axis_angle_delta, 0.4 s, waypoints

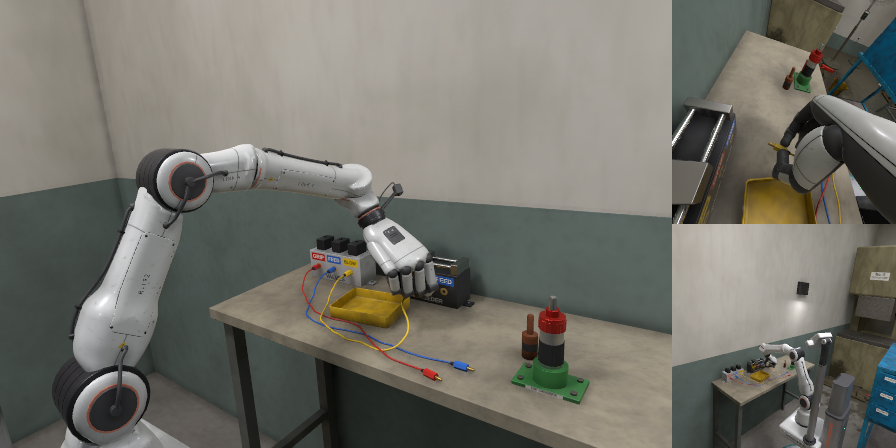R 668 -237 925, 26 1 -97, -35 -93 -11, 0, tips 25 50 155, 27 77 157, 9 62 96, -14 59 85, -31 57 78. Base. Camera -213 -705 1355, 77 59 -24, 59 -80 -8

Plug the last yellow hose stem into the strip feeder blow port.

position: 4.7 8.9 -2.1; rotation: 0.16 -0.08 0.98 15.5; thumb: 0.2 1.5 -0.7; index: 0.2 -1.3 -0.7; middle: 0.0 0.0 0.0; ring: 0.0 0.0 0.0; little: 0.1 0.0 0.0
base: 0.0 0.0 0.0
